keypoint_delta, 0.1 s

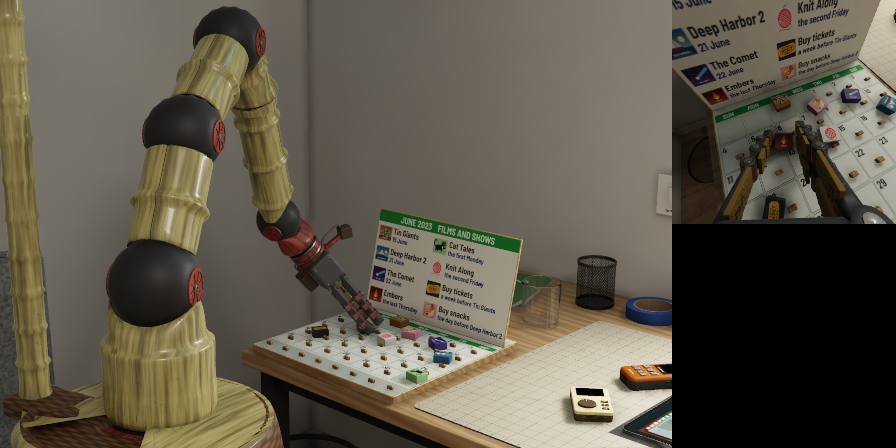R 50 739 2065, 58 78 25, 40 -1 -91, 36. Base. Camera 785, 0 26 97, 100 1 0

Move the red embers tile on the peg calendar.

R500500500506500486494500514 B500500500
